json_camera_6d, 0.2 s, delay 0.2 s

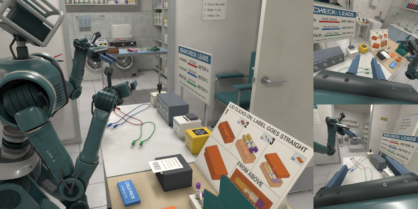R -142 -67 1010, 9 -27 96, 94 -29 -17, 110. L -220 -218 1289, 84 47 -26, -43 29 -85, 33. Base. Camera 611, -1 -94 -33
{"right": {"position": [-0.142, -0.067, 1.010], "rotation": [-0.318, -0.920, -0.227, 0.944, -0.285, -0.165], "gripper": 0.110}, "left": {"position": [-0.220, -0.218, 1.289], "rotation": [0.325, -0.833, -0.448, -0.430, 0.292, -0.854], "gripper": 0.033}, "base": [0.000, 0.000, 0.000]}

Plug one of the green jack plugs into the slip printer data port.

{"right": {"position": [-0.141, -0.067, 1.010], "rotation": [-0.318, -0.920, -0.228, 0.944, -0.285, -0.165], "gripper": 0.110}, "left": {"position": [-0.170, -0.112, 1.288], "rotation": [0.337, -0.660, -0.671, -0.776, 0.209, -0.595], "gripper": 0.033}, "base": [0.000, 0.000, 0.000]}
